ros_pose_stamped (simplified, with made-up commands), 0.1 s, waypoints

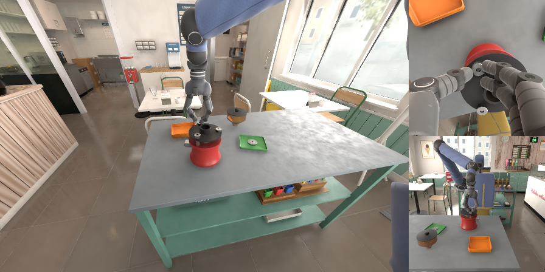R 722 -58 1039, 0 0 -100, -32 -95 0, 13, tips 0 -18 176, 15 17 178, -15 17 178. Camera 143 -14 1335, 82 -10 -57, -12 -99 0
pose: {position: {x: 0.7224, y: -0.0580, z: 1.0389}, orientation: {x: -0.987, y: 0.162, z: -0.001, w: 0.002}}
gripper: {position: 0.0126}
thumb: {thumb_x: 0.0000, thumb_y: -0.0182, thumb_z: 0.1762}
index: {index_x: 0.0152, index_y: 0.0169, index_z: 0.1777}
middle: {middle_x: -0.0152, middle_y: 0.0169, middle_z: 0.1777}

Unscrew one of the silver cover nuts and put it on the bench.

pose: {position: {x: 0.7245, y: -0.0600, z: 1.0380}, orientation: {x: -0.890, y: 0.456, z: -0.001, w: 0.001}}
gripper: {position: 0.0129}
thumb: {thumb_x: 0.0000, thumb_y: -0.0185, thumb_z: 0.1763}
index: {index_x: 0.0152, index_y: 0.0170, index_z: 0.1776}
middle: {middle_x: -0.0152, middle_y: 0.0159, middle_z: 0.1772}
